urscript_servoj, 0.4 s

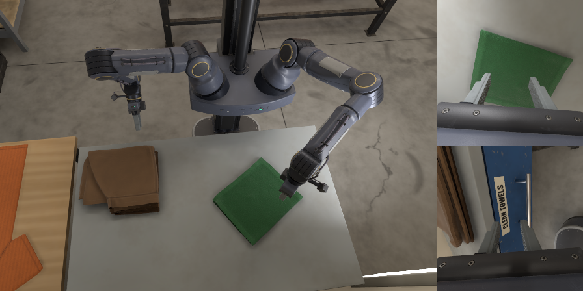R joints 73 56 -38 116 -84 -74 -96, 136 -483 802, 69 1 -73, -73 -1 -69, 34. L joints 13 61 50 78 -65 76 -84, 561 92 982, 4 1 -100, 73 -68 2, 63. Torso joints 591. Base. Camera 856 -237 1998, -44 9 -89, 11 99 4
servoj([1.2718, 0.9688, -0.6569, 2.0318, -1.4705, -1.2977, -1.6833]) # right
rq_move(177) # right
servoj([0.2284, 1.0680, 0.8650, 1.3550, -1.1366, 1.3316, -1.4659]) # left
rq_move(109) # left
set_torso([0.591])
set_base([0.000, 0.000, 0.0000])

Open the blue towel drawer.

servoj([1.3367, 1.1798, -0.5589, 1.8629, -1.3659, -1.2936, -1.7236]) # right
rq_move(170) # right
servoj([0.1934, 1.1479, 0.8938, 1.1852, -1.1417, 1.4193, -1.7221]) # left
rq_move(97) # left
set_base([0.000, 0.000, 0.0002])
